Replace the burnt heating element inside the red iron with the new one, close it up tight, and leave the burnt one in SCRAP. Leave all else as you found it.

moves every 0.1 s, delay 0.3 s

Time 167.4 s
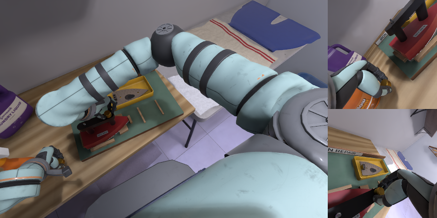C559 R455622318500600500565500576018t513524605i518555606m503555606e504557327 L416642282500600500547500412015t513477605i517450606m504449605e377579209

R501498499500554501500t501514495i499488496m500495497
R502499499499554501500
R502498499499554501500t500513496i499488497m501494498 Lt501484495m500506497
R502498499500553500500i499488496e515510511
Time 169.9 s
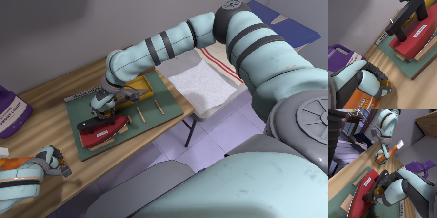C559 R455621318500600500410500457016t513525604i519552605m504554605e543553342 L416642282500600500547500412015t512477605i517451606m503449605e377579209

hold
Rt501512497i499493498m500496499
R501498499500499500500t500504499i500498499m500499499
R501498499500497500500t500499500i500501500m500501500
R500498499500494500500t500499500i500501500m500501500
R501498499500483500500t500498500i500502500m500502500
R502499499500471500500t500498500i500503500m500503500
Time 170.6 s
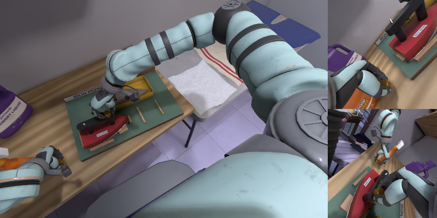C559 R455621318500600500410500457017t513524605i518552605m503554605e542554342 L416642282500600500547500412015t512477605i517451606m503449605e377579209

R501499500500461500500t500495500i500507500m500506500
R500499500500454500500
R500498499500450500500t500497500i499504500
R501498499500447500500t500499500
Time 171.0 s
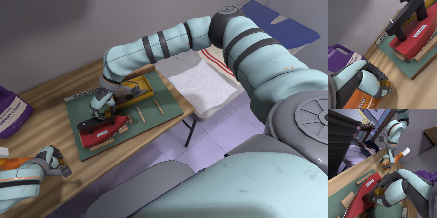C559 R455621318500600500424500435021t513521605i519555605m503556605e540557342 L416642282500600500547500412015t512477605i517451606m503449605e376579209

R501498499501446500500e452497483
R501499499501446500500
R501498500501446500500
R501499500501447499500
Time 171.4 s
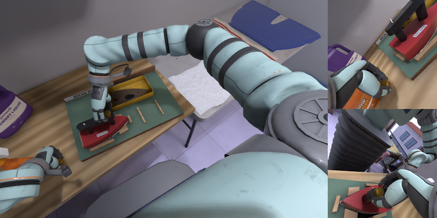C559 R455621318500600499488499401031t513518605i518560605m503561605e525562337 L416642282500600499547500412015t512477605i517451606m503449605e377579209

R501499500502447499500
R502498500502446500500
R501498501502446500500e483491488
R501499501502446500500e487487492
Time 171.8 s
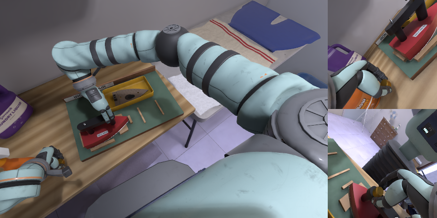C559 R455622318500600499565499424031t513517605i518561605m503561605e507561329 L416642282500600500547500412015t512477605i517451606m503449605e377579209

R501498500501447500500e494487497
R501498499501447500500e500490502
R502499499500447500500
R502499500500449500500e514511510
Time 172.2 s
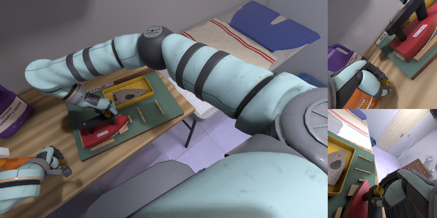C559 R455622318500600500600500496031t513517605i518561605m503561605e500557324 L416642282500600500547500412015t512477605i517451606m503449605e377579209

R501498500500459500500
R501498499500471500500
R501499499500484500500
hold
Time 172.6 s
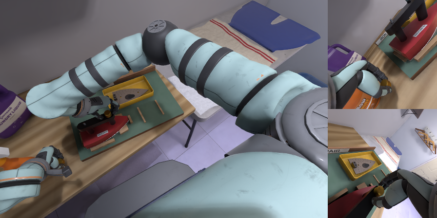C559 R455621318500600500572500569031t513517605i518561605m503561605e503557327 L416642282500600500547500412015t512477605i517451606m503449605e377579209

Lt500484495i500512495
hold
hold
hold
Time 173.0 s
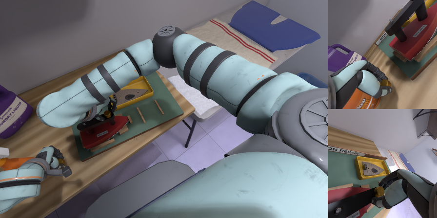C559 R454622318500600500550500587031t513517605i518561605m503561605e507561329 L416642282500600500547500412015t512477605i517451606m503449605e377579209

R503499500 Li500510497m500505498
hold
hold
Lt503483495i498509496
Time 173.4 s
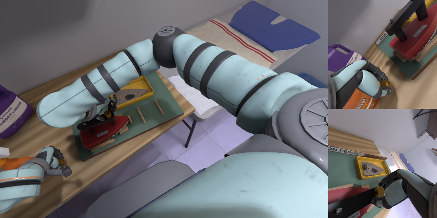C559 R454622318500600500550500587031t513517605i518561605m503561605e507561329 L416642282500600500547500412015t511478605i518452605m503449605e377579209

hold
hold
R501498500t500506500i500495500m500495500
R501498501
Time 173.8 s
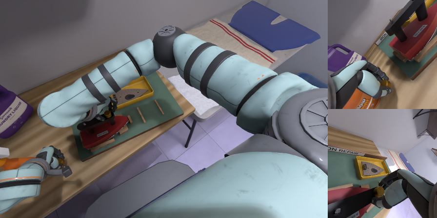C559 R455622318500600500550500587031t513517605i518561605m503561605e507561329 L416642282500600500547500412015t511478604i519452606m503448605e377579209

R501498501500502500500t500506500i500495500m500495500
R501498500500507500500t500505500i500495500m500495500
R501498499500525500500t500502500i500495500m500495500
R502499499500544500500t500505498i500497499m500499499
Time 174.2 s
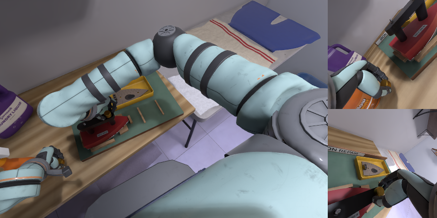C559 R455622318500600500550500586022t513522605i518556605m503557605e507560329 L416642282500600500547500412015t511477604i518451606m503448605e377579209

R501499499500553500500t501511497i500494498m500498499
R501498500501554500500t502515495i499491497m500497498e486491489 Lt504484495i499511496
R502498500501554501500
R503498500500554501500t502514496i499488496m500494498
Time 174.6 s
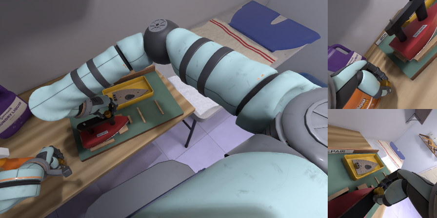C559 R455622318500600500578500562018t513523605i518554606m503554606e501555326 L416642282500600500547500412015t511477604i518451606m503448605e377579209

R502498499499554501500
R502498499500553501500e515512512
R502498499500553500500m501496499e525521517
R502498499500554500500e532521520
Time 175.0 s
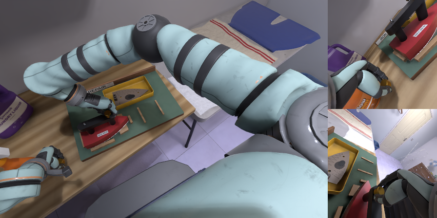C559 R455622318500600501599500483016t513525604i518555605m503554605e498552323 L416642282500600500547500412015t513477604i518451606m503449605e377579209

R502498499500554500500e539520520 Lt501484496
R502498499500553501500
R501498499500553501500
R501498499500554501500
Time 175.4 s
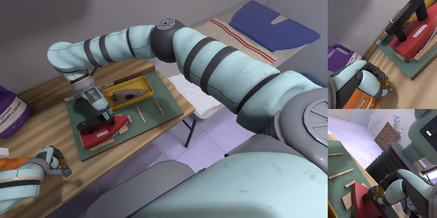C559 R455621318500600501554500416016t513525604i518554605m504553605e509558330 L416642282500600500547500412015t513477604i518451606m503449605e377579209

R501498499500554501500e544497514
R501499499499552501500
R501499499499546501500
R500498499500539501500
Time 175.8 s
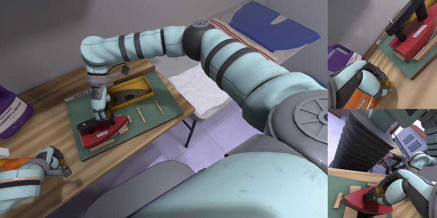C559 R455622318501600501475501403016t513525604i518554605m504553605e528563338 L416642282500600500547500412015t513477605i518451606m503449605e377579209

R500498498500528500500
R500498498499518500500
R500498499500509501500e501492501
hold
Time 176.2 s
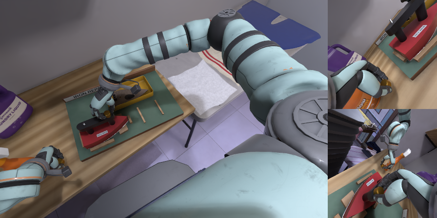C559 R455621318500600501418500443016t513525604i518554605m504553605e541557342 L416642282500600500547500412015t513477605i518451606m503449605e376579209

R501498499500500500500
hold
hold
hold
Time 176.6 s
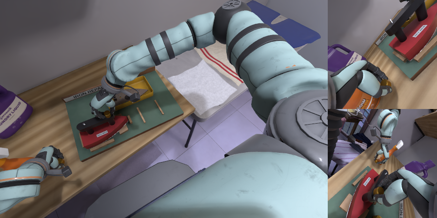C559 R455621318499600500409500458016t513525605i518553605m504553605e543553342 L416642282500600500547500412015t513477605i518451606m503449605e377579209

hold
R500498499
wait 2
Rt501508498i500495499m500498499
R500498499500499500500t500499500i500499500m500499500
R500498499500497500500i500501500m500501500
R500498499500493500500t500499500i500502500m500502500
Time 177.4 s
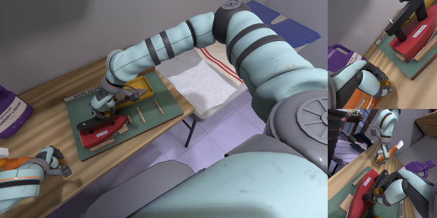C559 R455621318500600500410500457016t513525605i518553605m504552605e542553342 L416642282500600500547500412015t513477605i518451606m503449605e376579209

R501499499500483499500t500499500i500503500m500503500
R501499499500472500500t500498500i500503500m500504500
R501498500500461500500t500495500i500505500m500506500
R501498500500454500500t500496500m500505500
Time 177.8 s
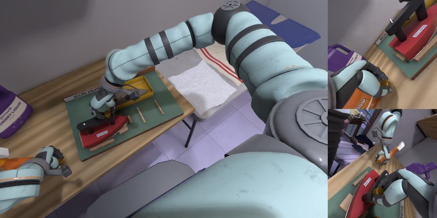C559 R454621318500600500412500452020t513522605i518555605m504553605e542554342 L416642282500600500547500412015t513477605i518451606m503449605e377579209

R501499499500450500500
R501499499500447500500
R500498499501446500500
R501498499501447500500e452493481
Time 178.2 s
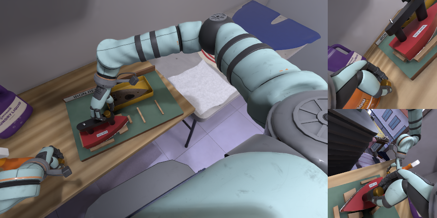C559 R455621318500600500450500413029t513518605i518560605m504559605e534561340 L416642282500600500547500412015t513477605i518451606m503449605e377579209

R501498500501447499500
R501498500501446499500
R501499500502446500500 Lt500484496m501506497
R501499500502447500500
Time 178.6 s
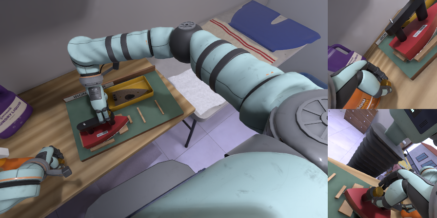C559 R455621318499600499529499404031t513517605i518561605m504560605e515561333 L416642282500600500547500412015t513477605i518451606m503449605e377579209

R502498501502446500500e484493488
R501498501501446500500e488488492
R501499500501446500500e494488497
R501498500501447500500e500490502
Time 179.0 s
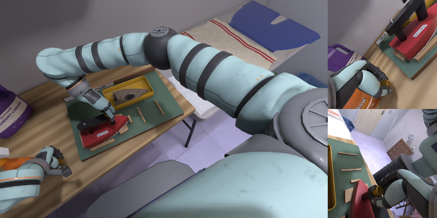C559 R455621318500600499590500456031t513517605i518561605m504560605e502560325 L416642282500600500547500412015t512478605i518451606m504449605e377579209

R502498499501447500500 Lt502483495
R502499499500449500500e515511510
R501499500500459500500
R501499500501471500500
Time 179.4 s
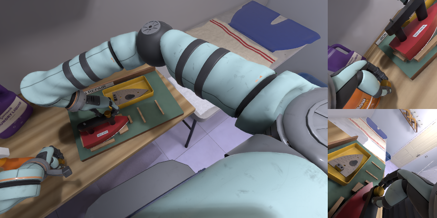C559 R454621318500600500593500536031t513517605i518561605m504560605e500555324 L416642282500600500547500412015t511478605i518452606m504449605e377579209

R501499499500484500500
R501499499500495500500
hold
Lt503483495
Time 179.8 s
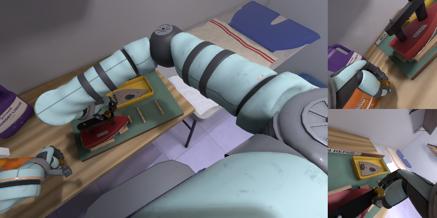C559 R454621318500600500554500584031t513517605i518561605m504560605e506560328 L416642282500600500547500412015t512478605i518451606m504449605e377579209

Rt500505500i500497500m500497500
Rt500507500i500494500m500495500
R503499499500501500500t500507500m500495500
R503499499500502500500t500506500i500494500m500495500
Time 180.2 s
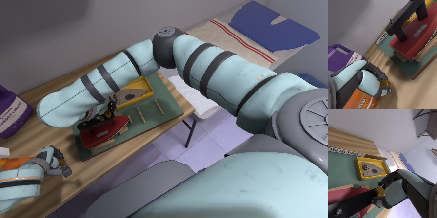C559 R454622318500600500550500587031t513517605i518561605m504560605e507561329 L416642282500600500547500412015t512477605i518451606m504449605e377579209

R502498500500507500500t500503500i500495500m500495500
R502499500500525500500t500504498i500497499m500499499
R502499499500544501500t500510497i499495498m500498499
R501498499500553501500t501516495i499492497m500497498
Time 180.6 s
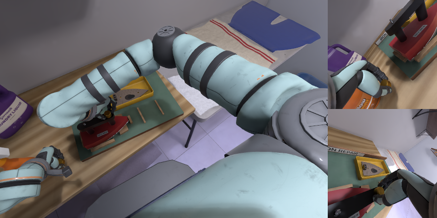C559 R454622318500600500551499586019t513524605i518555606m504555605e507561328 L416642282500600500547500412015t512477605i518451606m504449605e377579209

R502498500500554500500t501516495
R502498499500554500500i499490497m500495498
R502498499500553501500
R503498499500553501500e507505506
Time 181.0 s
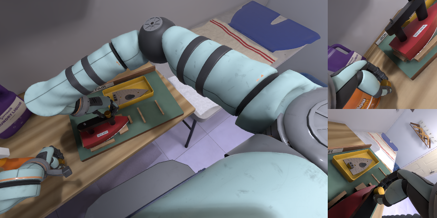C559 R455622318500600500590500544017t513525604i518554605m504554605e500553324 L416642282500600500547500412015t512477605i518451606m504449605e377579209

R502498498499554501500e517516513
R501498498499554501500e526522518
R502498499500553500500e532519520
R502498498500553500500e538519520
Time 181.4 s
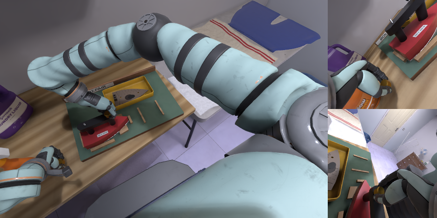C559 R455622318500600501593500464016t513526604i518554605m503554605e499552324 L416642282500600500547500412015t512477605i518451606m504449605e377579209

R501498498500554500500
R501499499500554501500 Lt504483495m500505498
R501498499500554501500
R500498499500553501500
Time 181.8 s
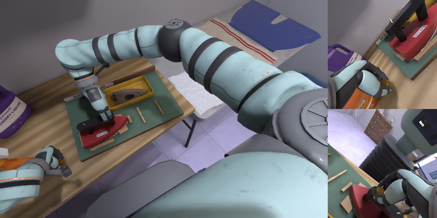C559 R455622318500600501536500407016t514525604i518554605m503554605e513560332 L416642282500600500547500412015t512477605i518451606m504449605e377579209

R500499499500552501500
R500498499499547501500e529486508
R499498499499539501500
R499498499499528501500 Lt501483495
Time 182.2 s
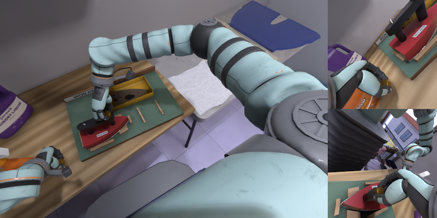C559 R455622318501600501456501410016t514525604i518554605m503554605e533562340 L416642282500600500547500412015t514477605i518451606m504449605e376579209

R499498499499518501500
R500498499500509500500
hold
hold
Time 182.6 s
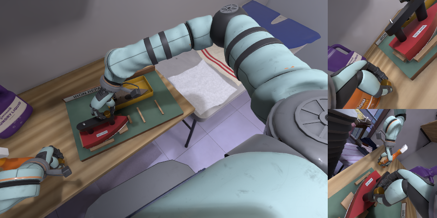C559 R455622318500600500413500450016t513525604i518553605m503553605e542555342 L416642282500600500547500412015t514477605i518451606m504449605e376579209

Rt500512497i500493498m500497499
R500498499500499500500t500504499i500498499m500499500
R500498499500497500500t500499500i500501500m500501500
R500499500500493500500t500499500
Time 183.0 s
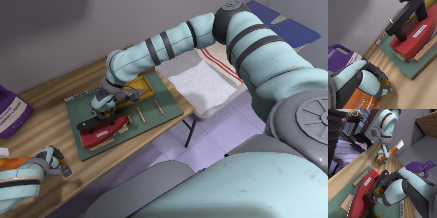C559 R455622318500600500410500457016t513525604i518553605m503553605e543554342 L416642282500600500547500412015t514477605i518451606m504449605e377579209

R501499500501483500500t500499500i500502500m500502500
R501499499501472500500t500499500i500503500m500503500
R501499500500461500500t499495500i500506500m500506500 Lt500483495
R501499500499453499500t499495499
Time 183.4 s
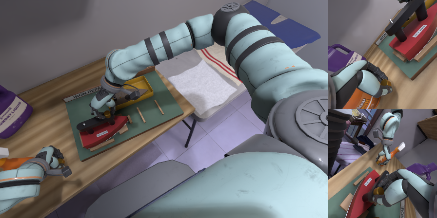C559 R455622318500600500414500449020t514522605i518555605m503554605e542555342 L416642282500600500547500412015t514477605i518451606m504449605e377579209

R501498499500449500500t499496500
R500498499500447500500t499499500
R500498499500447500500e452497483
R501498499501447500500
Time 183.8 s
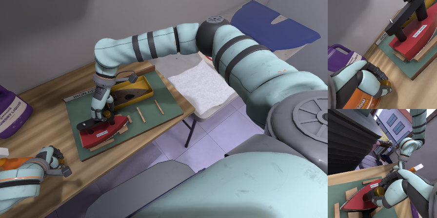C559 R455622318500600500460500409029t513518604i518560605m503560605e534561340 L416642282500600499547500412015t513477605i518451606m504449605e377579209

R501498500502446500500
R501499500502446499500
R501499500502446499500
R502498500501446500500
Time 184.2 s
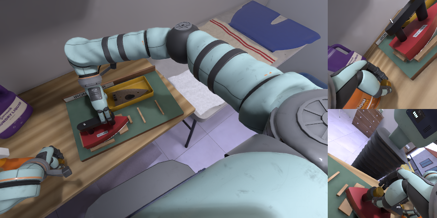C559 R455622318499600499538500408031t512518605i518561605m503561605e516561333 L416642282500600500547500412015t512477605i518451606m504449605e377579209

R502498500501447500500e483492488
R501499501502447500500e487487492
R501498500502447500500e493487497
R501498499501447500500e500490502
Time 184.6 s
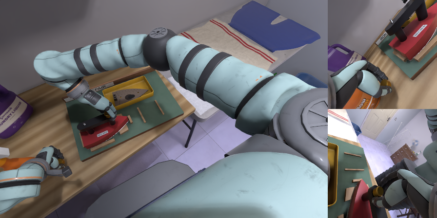C559 R455622318499600499594500465030t512518605i518561605m503561605e503560325 L416642282500600500547500412015t512477605i518451606m504449605e377579209

R501498500500447500500
R502499500500448500500e515511510
R502499499500458500500
R501498499501471500500
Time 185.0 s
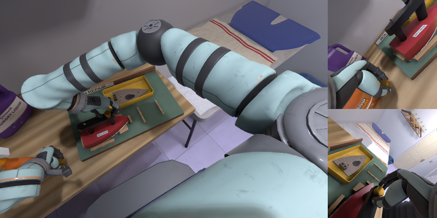C559 R455622318500600500589500545030t512518605i518561605m503561605e500555324 L416642282500600500547500412015t512477605i518451606m504449605e377579209

R501499500501485500500
R501499500500495500500
hold
hold
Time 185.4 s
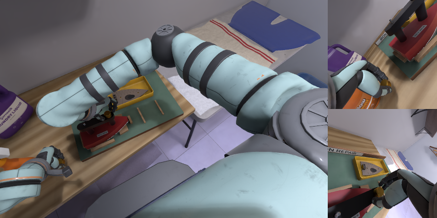C559 R454622318500600501551500586030t512518605i518561605m503561605e506560328 L416642282500600500547500412015t512477605i518451606m504449605e377579209

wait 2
R502499499
hold
R502499500
hold
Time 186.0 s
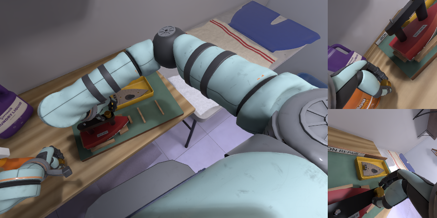C559 R454622318500600500550500587030t512518605i518561605m503561605e507561329 L416642282500600500547500412015t512477605i518451606m504449605e377579209

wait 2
R501499499t500506500i500494500m500495500
R500498499500501500500i500489500m500490500
R500498499500502500500t500506500i500495500m500495500
R501499499500507500500t500505500i500495500m500495500
R502499499500524500500t500502500i500499500m500501500
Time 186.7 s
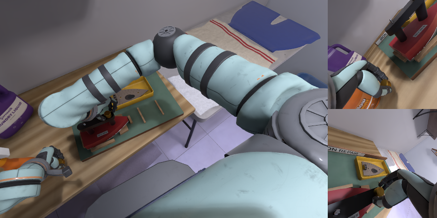C559 R455622318500600500550500587025t512520605i518558606m503558605e507561329 L416642282500600500547500412015t512477605i518451606m504449605e377579209

R502499499500541500500t501504498i499494498m500497499
R501498499500548501500t501510497i499491497m500496498
R501498499500549501500t501514495i499488496m501494498
R502498499500550500500t501513496
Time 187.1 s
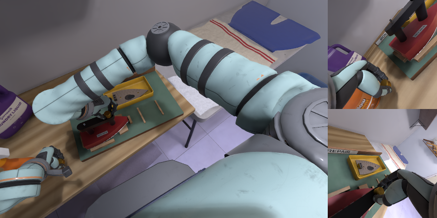C559 R454622318500600500571500571018t513523605i518554606m503555606e504558327 L416642282500600500547500412015t512477605i518451606m504449605e377579209

R502498499500550500500 Lt503483495
R502498499500549501500m500495498
R501498499500549501500e511509509
R501498499500549500500e518519513
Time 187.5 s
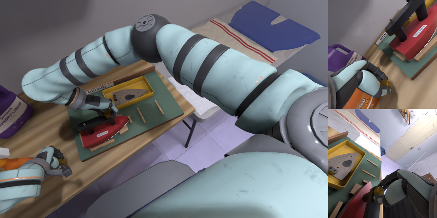C559 R455622318500600500600500502016t513525604i518553605m504554605e497551323 L416642282500600500547500412015t512477605i518451606m504449605e377579209

R501498498499548500500e526522516
R501498499500539501500
R501498499500528501500t499511497i499490497
R501498498500514500500t499513496i499489496
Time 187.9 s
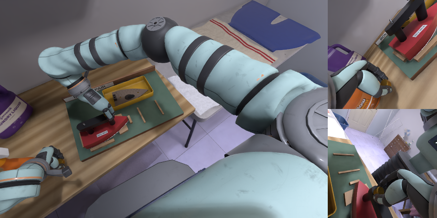C559 R455622318501600501574500433016t514525604i518553606m503553605e502555326 L416642282500600500547500412015t513477605i518451606m504449605e377579209

R501498499500504500500
hold
Ri499490497
R501498499500500501500t500515495i499489496
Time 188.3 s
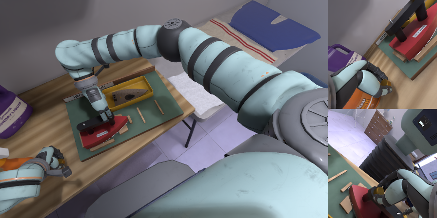C559 R455622318501600500545500411016t513525604i518553605m503553605e510558331 L416642282500600500547500412015t513477605i518451606m504449605e377579209

R501498499500506501500t500516495i499488496m500495498e505507502
R501498499500513500500
R501498498500524500500e520510508
R501498498500534501500 Lt501483495
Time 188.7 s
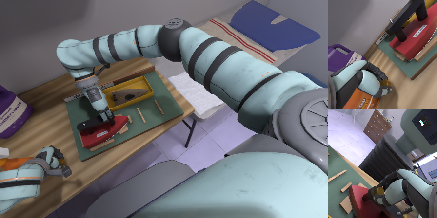C559 R455622318500600500543500410016t513525604i518553605m503553605e511558331 L416642282500600500547500412015t513477605i518451606m504449605e377579209

R501498499500538501500
R501498499500537501500
R500498499500531500500t500513496i499491497m501496499e525500508
R500498499500522500500t500514496i499490497
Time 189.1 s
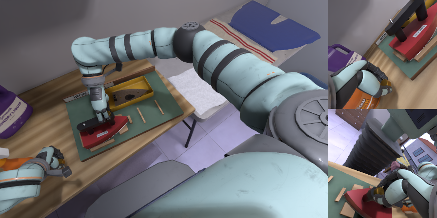C559 R455622318500600500503500400015t513524604i518552605m503553605e520562335 L416642282500600500547500412015t513477605i518451606m504449605e377579209

R500498499500512501500
Rt500513496i499491497
Rt500512496m500496498
Rt500511496i499492497
